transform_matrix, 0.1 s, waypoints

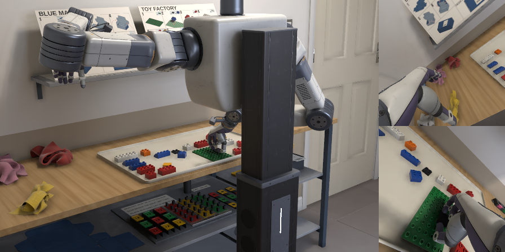R 403 -223 18, 0 0 -100, 100 -2 0, 16, tips 17 25 107, 17 67 108, 6 45 63, -10 43 56, -22 41 51. L 380 380 397, 0 0 -100, -100 0 0, 96, tips 15 12 123, 21 -106 124, 4 -106 125, -13 -107 122, -28 -104 102. Base. Camera -1052 956 658, 78 -56 -27, -59 -81 -3
right matrix: 0.015 1.000 0.002 0.403 1.000 -0.015 0.000 -0.223 0.000 0.002 -1.000 0.018; gripper: 0.016; thumb: 0.017 0.025 0.107; index: 0.017 0.067 0.108; middle: 0.006 0.045 0.063; ring: -0.010 0.043 0.056; little: -0.022 0.041 0.051
left matrix: 0.001 -1.000 0.000 0.380 -1.000 -0.001 0.000 0.380 0.000 0.000 -1.000 0.397; gripper: 0.096; thumb: 0.015 0.012 0.123; index: 0.021 -0.106 0.124; middle: 0.004 -0.106 0.125; ring: -0.013 -0.107 0.122; little: -0.028 -0.104 0.102
base: 0.000 0.000 0.000

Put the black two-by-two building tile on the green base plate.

right matrix: 0.025 0.999 -0.036 0.400 0.997 -0.023 0.075 -0.220 0.074 -0.038 -0.997 0.015; gripper: 0.001; thumb: 0.017 0.030 0.104; index: 0.018 0.060 0.105; middle: 0.006 0.045 0.064; ring: -0.010 0.044 0.055; little: -0.021 0.040 0.052
left matrix: 0.001 -1.000 0.000 0.379 -1.000 -0.001 0.000 0.381 0.000 0.000 -1.000 0.396
